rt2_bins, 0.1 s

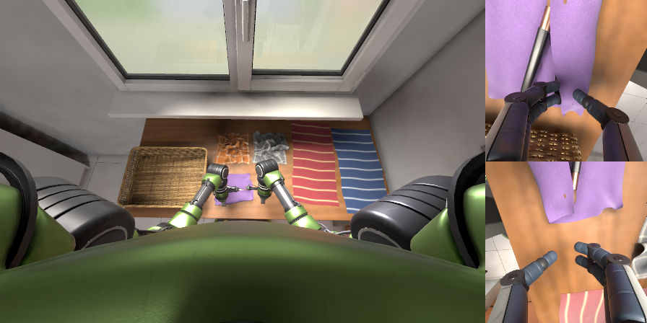R 278 -101 84, 7 0 -100, 100 -1 7, 26, tips 0 -22 146, 12 21 147, -12 21 147. L 266 101 36, 0 0 -100, -99 -10 0, 19, tips 0 19 146, 12 -17 146, -12 -17 146. Base. Head 0 69. Camera 88 0 1027, 36 0 -93, 0 -100 0

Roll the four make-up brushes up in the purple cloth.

0 128 128 128 128 128 128 203 128 128 128 128 128 128 128 128 128 127 128 128 128 128 128 217 128 128 128 128 128 128 128 128 128 128 128 128 128 128
